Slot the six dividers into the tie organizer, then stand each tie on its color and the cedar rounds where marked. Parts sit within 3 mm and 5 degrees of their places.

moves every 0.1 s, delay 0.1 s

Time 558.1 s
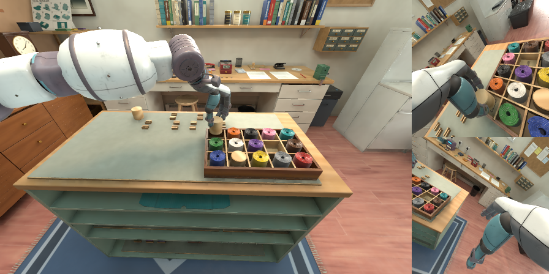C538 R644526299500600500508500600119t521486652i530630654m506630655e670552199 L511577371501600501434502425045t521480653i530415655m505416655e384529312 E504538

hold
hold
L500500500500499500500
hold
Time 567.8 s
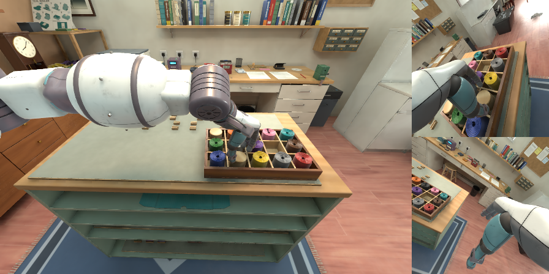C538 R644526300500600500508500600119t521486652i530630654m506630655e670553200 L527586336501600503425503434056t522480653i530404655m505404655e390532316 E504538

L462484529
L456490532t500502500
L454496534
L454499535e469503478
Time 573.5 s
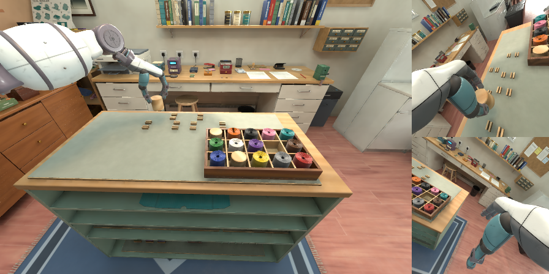C538 R644526299500600500508500600119t521486652i530630654m506630655e670553200 L449571407501600501425501434045t522479653i530415654m506414655e365533298 E504538

L563500470e513496511
L563499471e516494513
L564501470e519494515
L563498471500501500500e521491515
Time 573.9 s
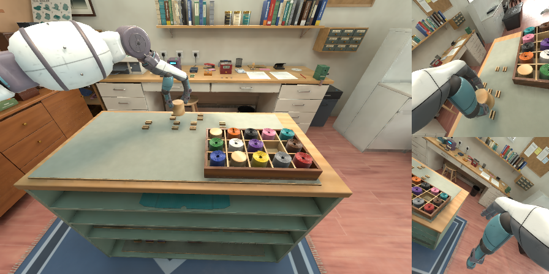C538 R644526299500600500508500600119t521486652i530630654m506630655e670552200 L474570394501600501425502434045t522479653i530415654m506414655e370530302 E504538

L563499470e525492517
L563500470e528492518
L564500470e532490519
L564500471e534491519
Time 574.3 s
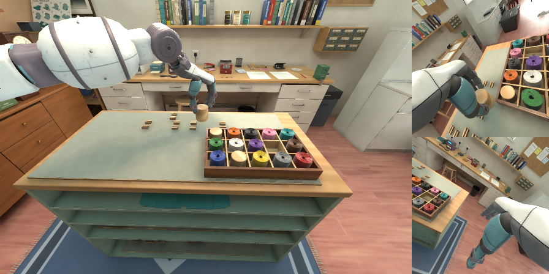C538 R644525299500600500508500600119t521486652i530630654m506630655e670552200 L500570382501600501424502435045t522479653i530415654m506414655e380526309 E504538

L564499471e537491519
L563500470e541492519
L563500470500501500500e544490518
L563500470e547491517
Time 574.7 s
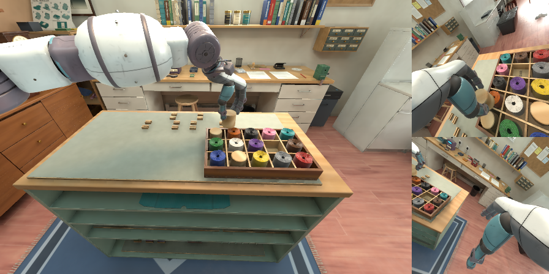C538 R644525299500600500508500600119t521486652i530630654m506630655e670552199 L526570370501600501424501435045t522479653i530415654m506414655e395522317 E504538

L563501470e550493516
L561502472e548494513
L553507475e545498511
L542512480500501499500e536502508
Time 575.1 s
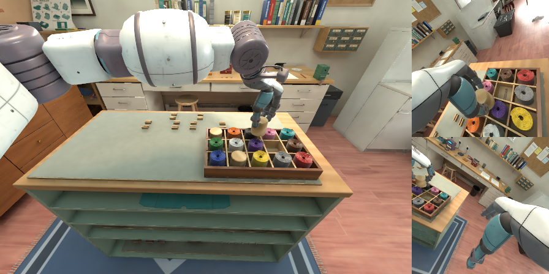C538 R644525299500600500508500600119t521486652i530630654m506630655e670552199 L551571358501600501424501435045t522479653i530415654m506414655e416519323 E504538

L526517487e522505505
L513515495e512506503
L503511498
hold
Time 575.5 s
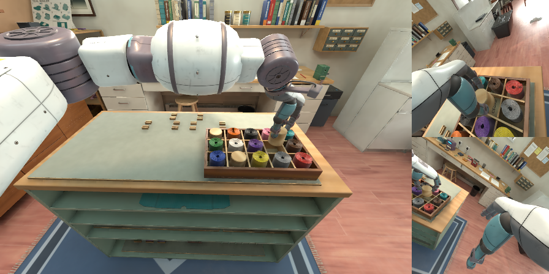C538 R644526299500600500508500600119t521486652i530630654m506630655e670553200 L563577352501600501423501436045t522479653i530415654m506414655e426520326 E504538

hold
hold
hold
hold
L501508501499500502500
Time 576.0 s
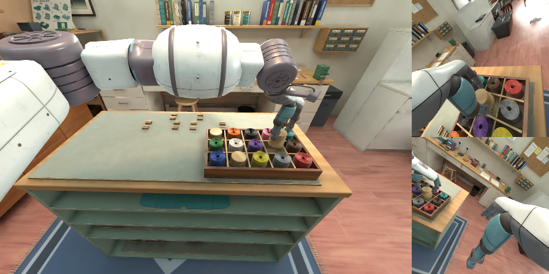C538 R644526299500600500508500600119t521486652i530630654m506630655e670553200 L564578352502600501423502436045t522479653i530415654m506414655e426521326 E504538

L502517501499500504500t501491499i499505499m500503499
L502526501
L501528501t501492499i499504499
L500524500e503511502
